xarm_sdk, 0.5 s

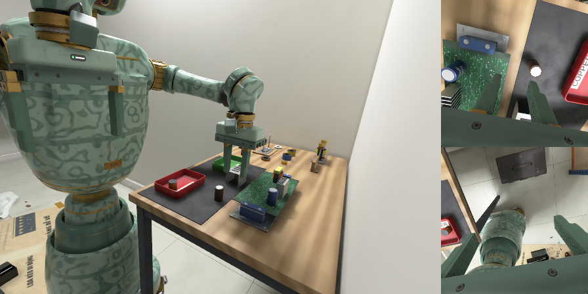R 426 -210 228, 0 0 -100, 0 -100 0, 110. L 542 99 102, -1 1 -100, -100 1 1, 38. Base. Camera 761 -361 316, -48 83 -29, 85 52 8
right.set_servo_cartesian([425.8, -210.4, 227.8, 180.0, 0.0, 0.0])
right.set_gripper_position(850)
left.set_servo_cartesian([542.1, 99.2, 102.1, 179.7, 0.5, -90.5])
left.set_gripper_position(296)
base.move(0.0, 0.0, 0.0)

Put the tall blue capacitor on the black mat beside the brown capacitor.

right.set_servo_cartesian([426.2, -210.3, 227.6, 180.0, 0.0, 0.0])
left.set_servo_cartesian([636.4, 115.6, 110.2, 179.9, 0.6, -90.5])
left.set_gripper_position(343)
